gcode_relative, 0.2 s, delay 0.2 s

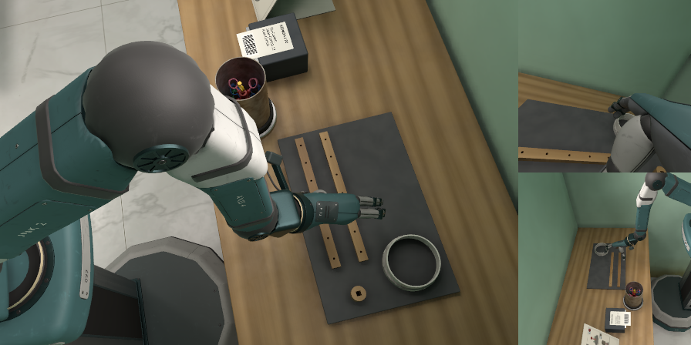R 558 49 109, 25 34 -91, 91 -40 10, 96, tips 17 -22 117, 21 116 118, 4 116 120. Base. Camera 418 -187 945, 1 36 -93, 97 -22 -8

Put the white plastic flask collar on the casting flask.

G91 G1 X29.4 Y-33.9 Z-5.3 A-5.9 B3.7 C3.3 S96.0
